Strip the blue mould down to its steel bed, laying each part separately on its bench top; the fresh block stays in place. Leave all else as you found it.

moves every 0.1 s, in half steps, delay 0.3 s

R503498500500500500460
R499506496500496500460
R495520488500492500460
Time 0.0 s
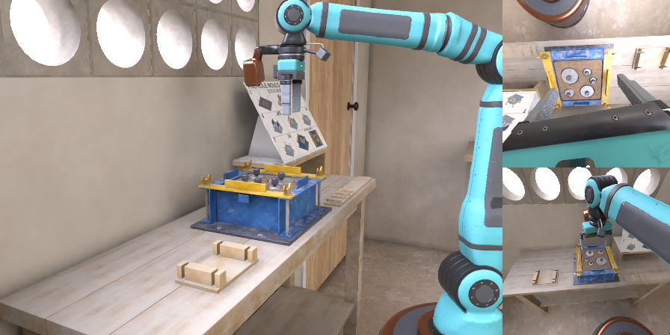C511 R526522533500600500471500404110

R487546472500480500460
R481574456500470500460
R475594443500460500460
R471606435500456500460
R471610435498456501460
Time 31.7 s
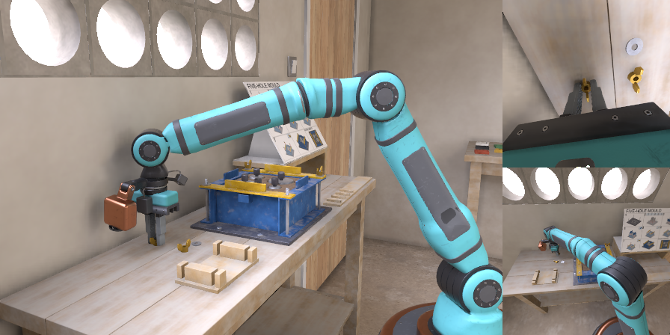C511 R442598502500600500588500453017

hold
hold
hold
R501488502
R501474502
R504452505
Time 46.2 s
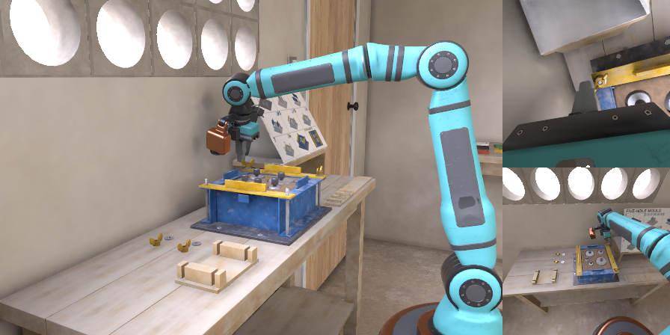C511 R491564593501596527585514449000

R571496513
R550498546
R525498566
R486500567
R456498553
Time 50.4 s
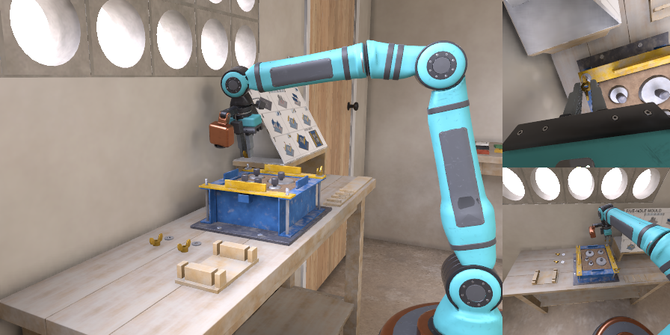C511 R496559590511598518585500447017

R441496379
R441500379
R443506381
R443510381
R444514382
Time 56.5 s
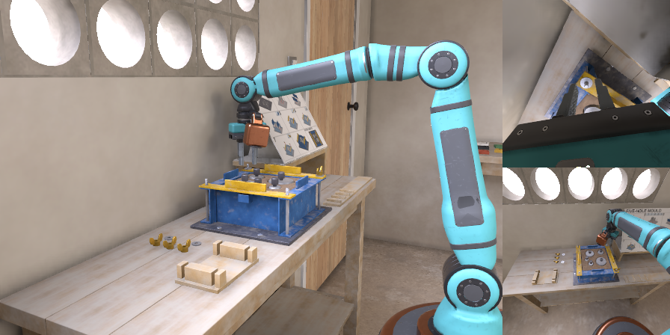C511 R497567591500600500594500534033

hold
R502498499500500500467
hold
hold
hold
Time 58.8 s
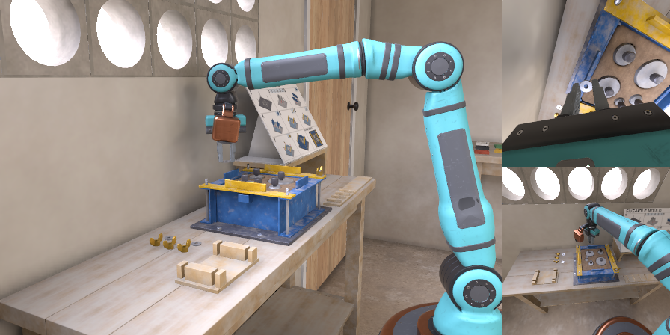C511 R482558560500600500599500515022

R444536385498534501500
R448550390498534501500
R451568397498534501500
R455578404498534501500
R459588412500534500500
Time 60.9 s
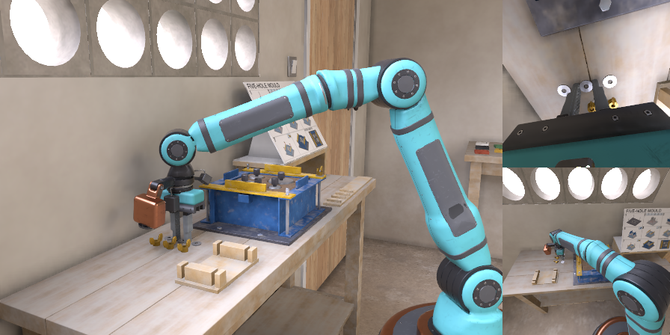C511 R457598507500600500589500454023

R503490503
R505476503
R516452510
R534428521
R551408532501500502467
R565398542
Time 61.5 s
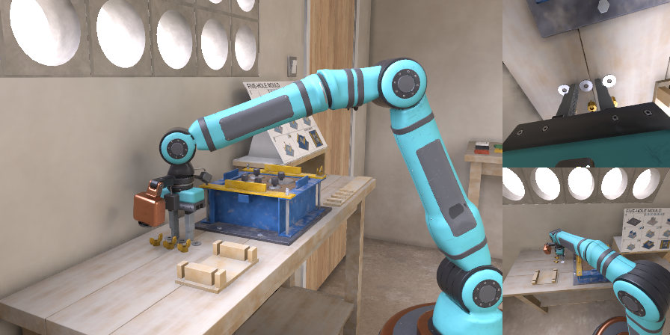C511 R457596508500600500588500453033

R570396545
R574398547
R579402549
R582404553
R588412556
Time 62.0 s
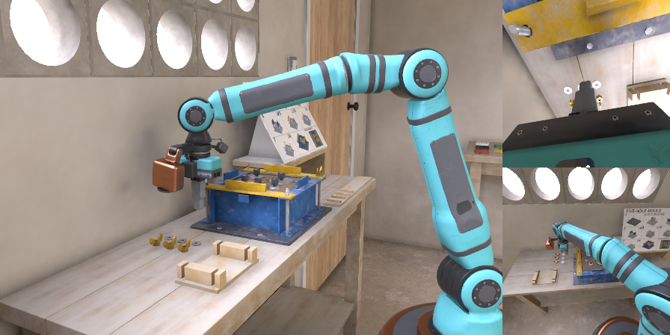C511 R468577515499600500588501453000

R593420560
R597430561
R603442565
R607456569
R611468571
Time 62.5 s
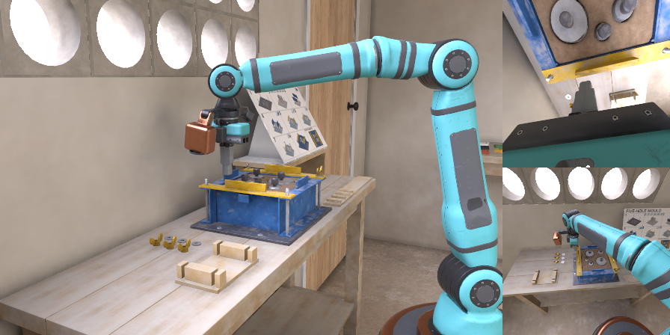C511 R486558527499600500588501453000

R612480572
R614490571
R614498571
R614502571
R614506571
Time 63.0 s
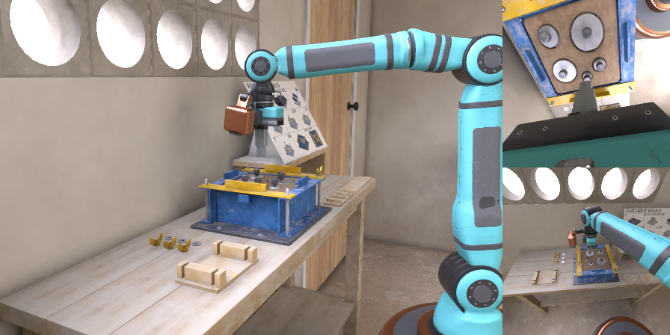C511 R509551542499600500588501453000

R614508571
R606514565
R591524557
R566540541
R539556524
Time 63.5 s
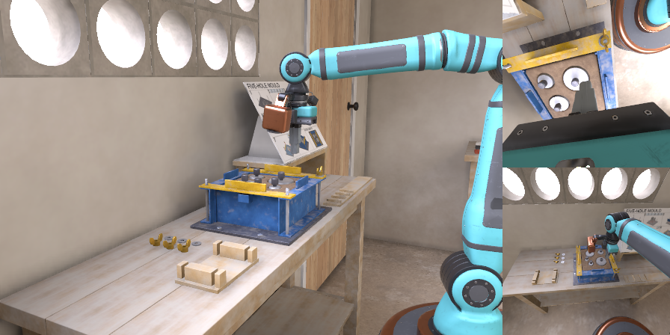C511 R533552558499600500588501453000

R520562511
R508552503
R503534500
R502516499
hold
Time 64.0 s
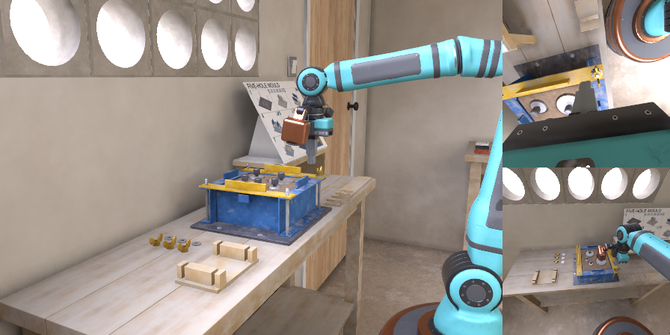C511 R544562565500600500588500453000

hold
hold
R503498473
R508498451499498498500
R533498446
R555498463
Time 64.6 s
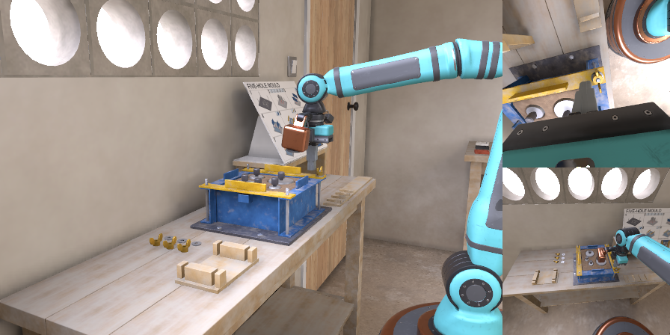C511 R544566565500600501588500453000

R570496495498500501500
R565496526
R540498556
R509498569
R471498562
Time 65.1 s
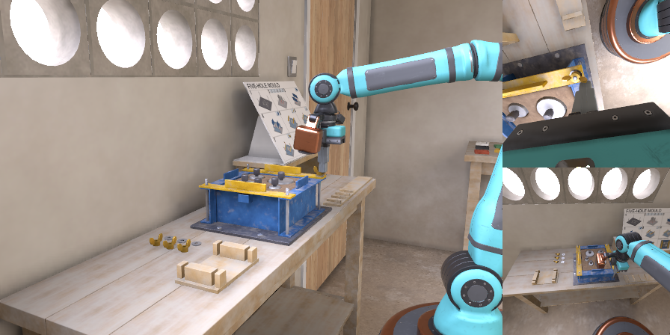C511 R552566558500600500589500454000

R444498543
R433498508
R438498474
R465496443
R494496429
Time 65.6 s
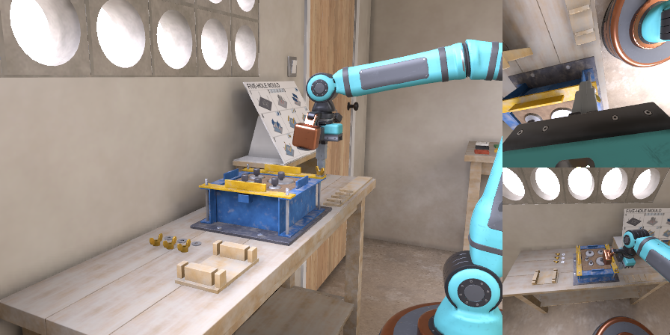C511 R551565569500600499589500454000

R529496436
R556498455
R570498490
R568498524
R543498556
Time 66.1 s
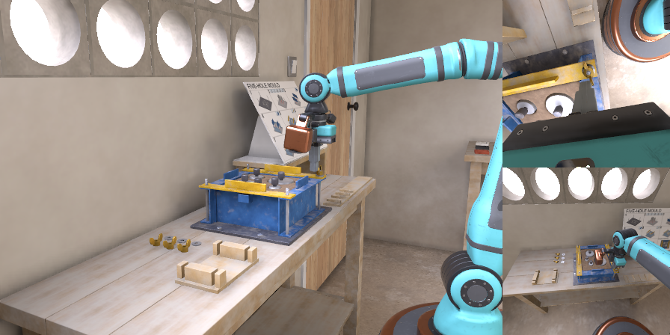C511 R546565559500600500589500454000

R512498569
R475498563
R447498546
R434496509
R435498477
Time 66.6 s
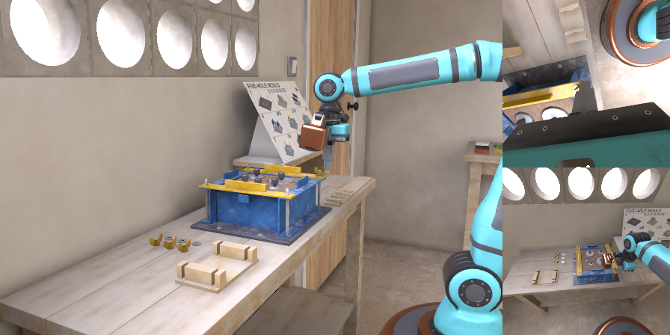C511 R555565566500600499589500454000

R460498444
R490498430
R528496434
R555496453
R570496490
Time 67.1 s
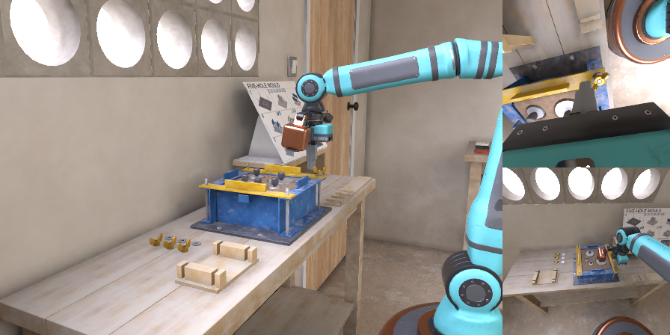C511 R543565564500600500589500454000

R568496521
R546498553
R516498568
R479498565
R448498547
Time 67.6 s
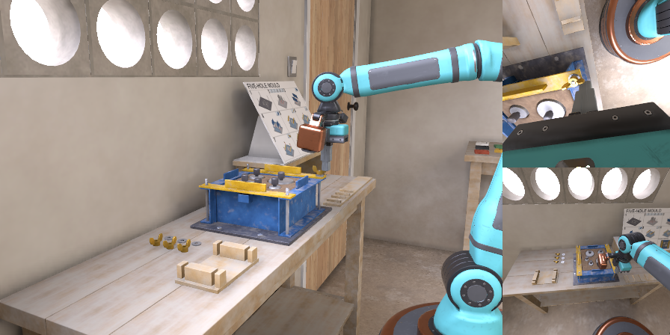C511 R554565560499600500589500454000

R434498512
R435498479
R457498447
R488496431
R524496432
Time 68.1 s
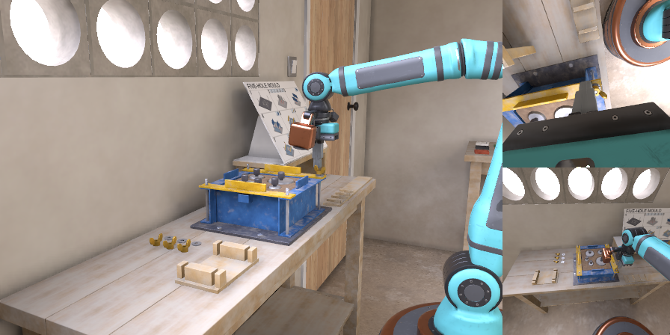C511 R547565569500600499589500454000

R552496450
R569498485
R569498520
R549498551
R518498567
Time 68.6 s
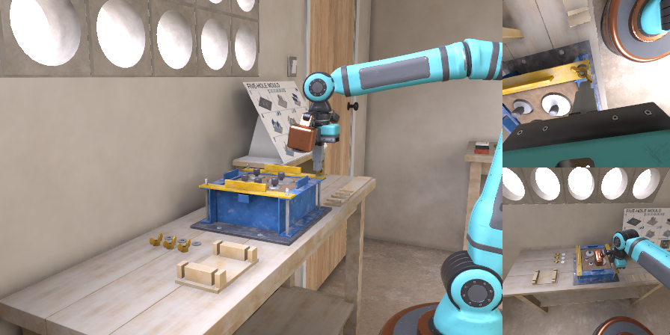C511 R548565557500600500589500454000

R479498565
R451498550
R435498516
R435498482
R456498448
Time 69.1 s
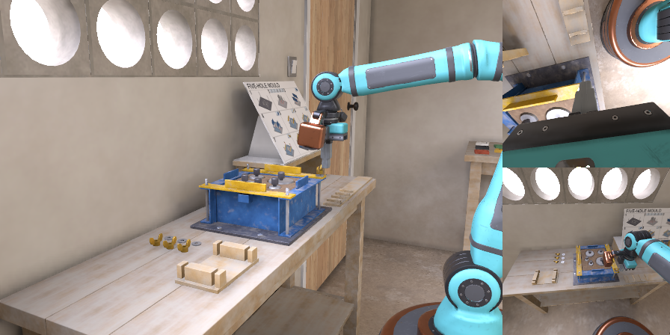C511 R553565568500600499589500454000

R485496431
R522496434
R551498449
R569498483
R568498515
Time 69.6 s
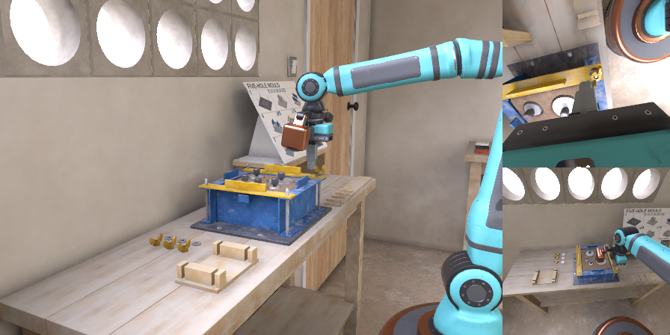C511 R544565562500600500589500454000

R546498548
R519498562
R503496550
R498490525
R500476503
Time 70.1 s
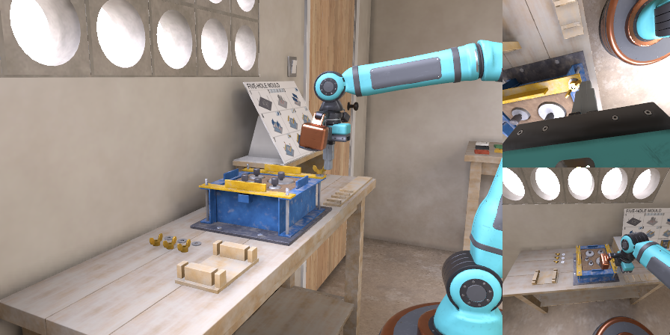C511 R555564562499600500589500454000

R498466494
R487468488
R474478485500500500533
R471492485
R475504487
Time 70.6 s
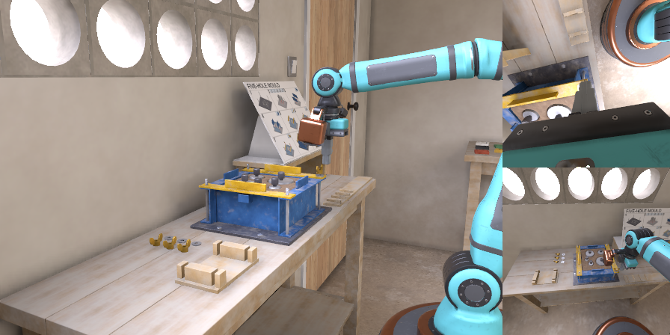C511 R555562566500600500589500454000

R487514490
R495524494
R500530497
R502532499
R503528500
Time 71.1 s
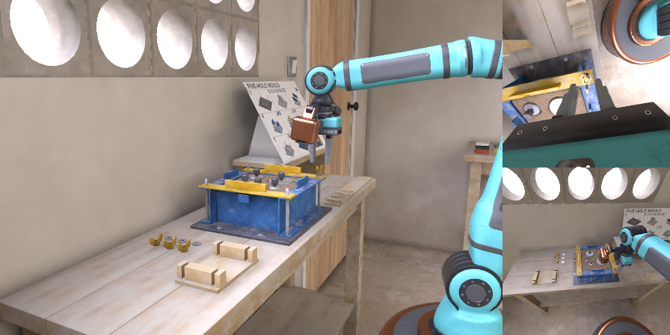C511 R550560564500600500589500454033

R503520500
hold
R502504499
hold
hold
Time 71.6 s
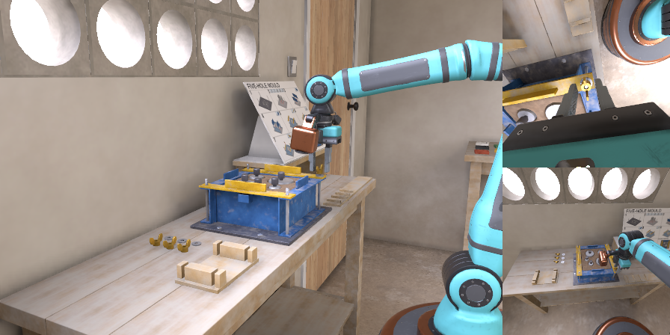C511 R549567563500600500589500454033

hold
R503498500500500500467
hold
hold
hold
R502496499
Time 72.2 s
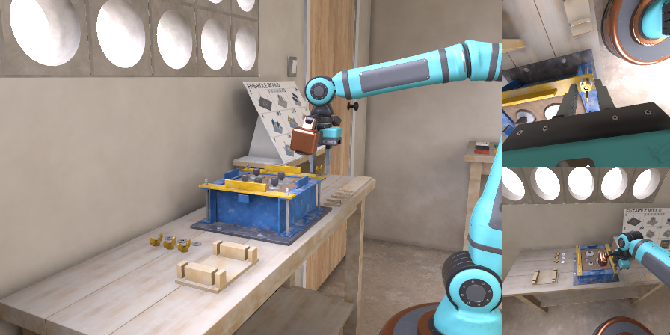C511 R549567563500600500589500454023

R502488499
R502478499
R502460499
R496450495
R480448480
R460456463
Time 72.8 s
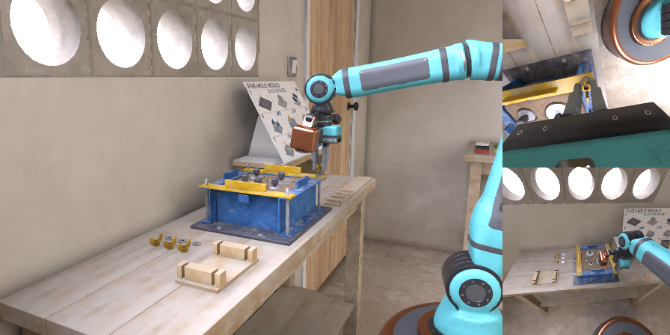C511 R549565563500600500589500454016

R434470441
R414482424
R400490414
R395492411
R395496411
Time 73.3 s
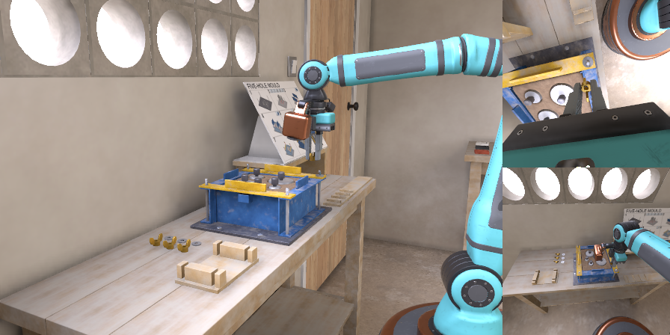C511 R542556556500600500589500453016

R395500411
R395504411
R395508411
R398514411
R399522410
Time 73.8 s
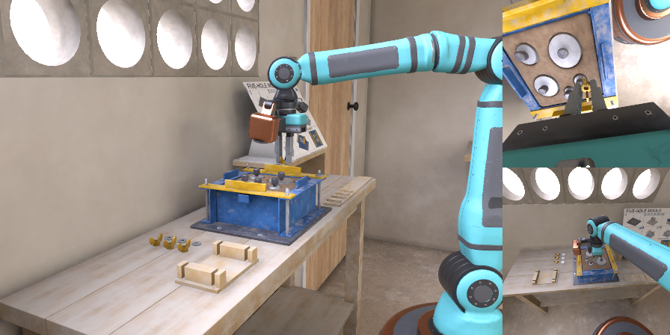C511 R519556537500600500589500453016

R402530410
R405538410
R409546409
R413554411
R419564411
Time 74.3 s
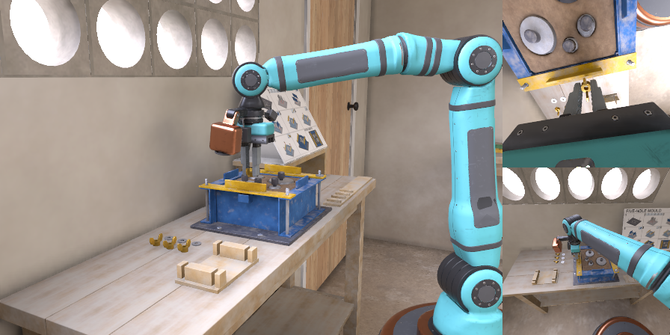C511 R497560518501600500589500453016

R421570415
R428578419
R433584425
R448592439
R464594455
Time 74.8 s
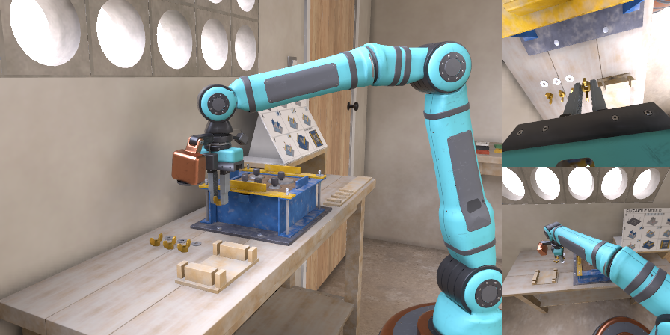C511 R481572500501600500589500453016

R481580474
R494562490
R500540500
R501524502
R501512502
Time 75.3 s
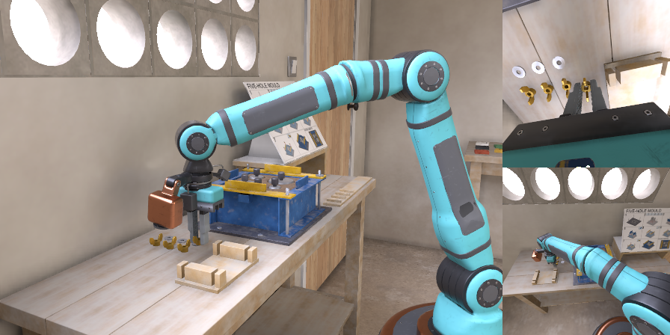C511 R470593487500600500589500454016

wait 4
R504498502
hold
R503498503
R503498503
hold
hold
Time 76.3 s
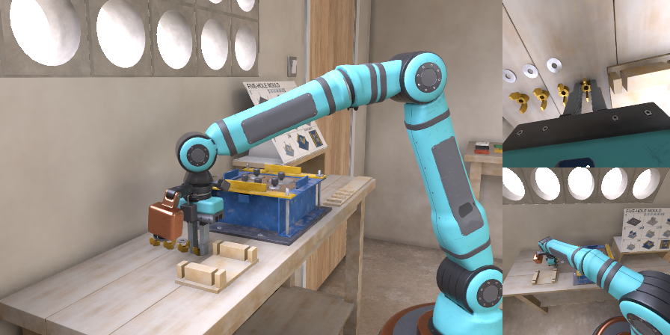C511 R470598487500600500589500454016

R501498502500500500516
hold
hold
hold
R503488500
R503472500
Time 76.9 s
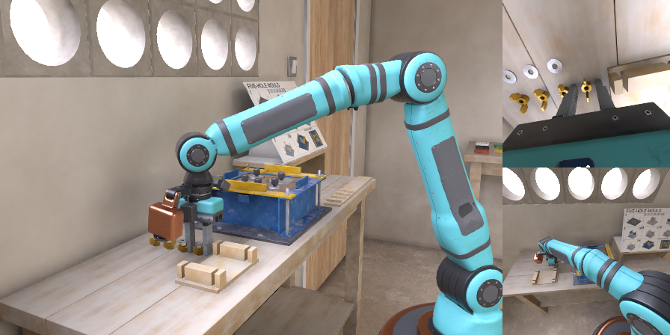C511 R469598487500600500589500454032

R505446503
R509420508
R523402520
R544396539
R564402556
R577410568
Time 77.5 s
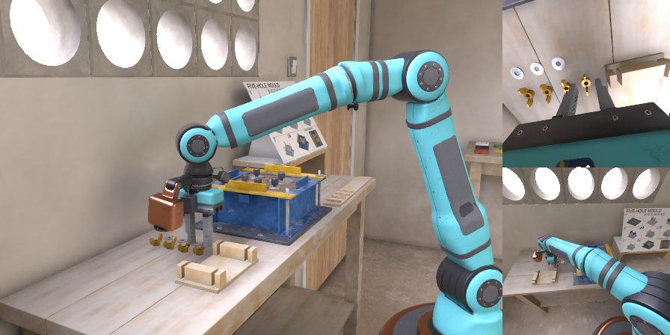C511 R470593487500600500589500454032

R585420577
R589430582
R591438585
R594448588
R598456590
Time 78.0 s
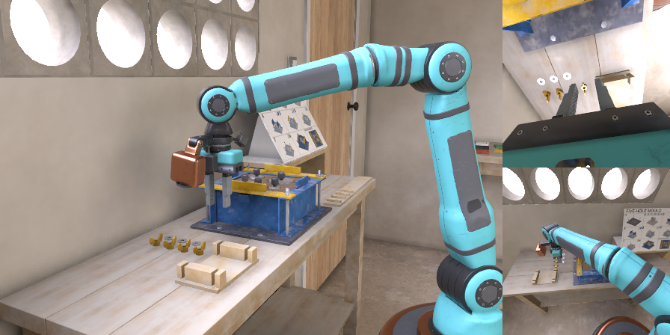C511 R482571499500600499589500454032

R599464591
R601472593
R601480593
R602486594
R603490593
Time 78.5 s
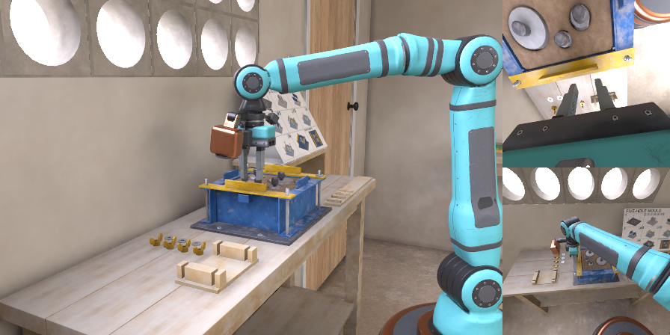C511 R500561516500600499589500454032

R603494593
R602496594
R602498594
R602500594
R597504588
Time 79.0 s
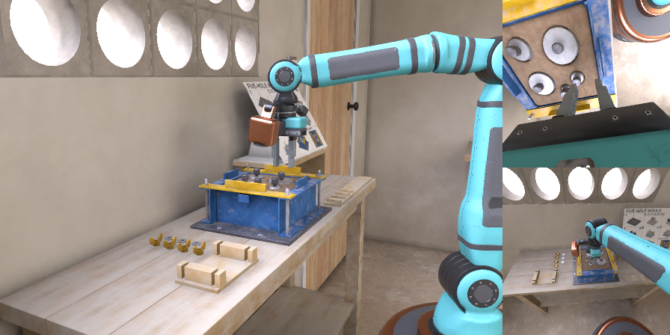C511 R523557539500600499589500454032

R587512580
R569526562
R545544540
R523552520
R509548508
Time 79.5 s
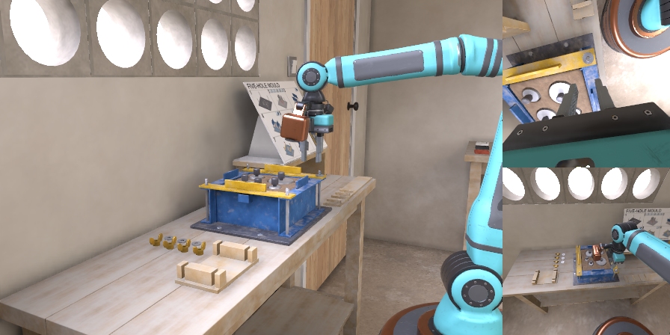C511 R542558557500600499589500454032

R504536502
R503526500
R502516499
hold
hold
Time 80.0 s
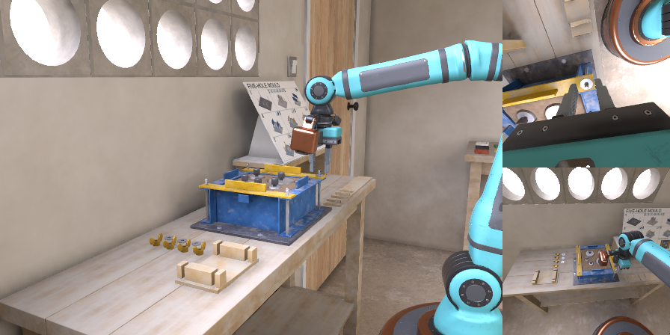C511 R550568564500600499589500454032

hold
R502500499500500500467
hold
hold
hold
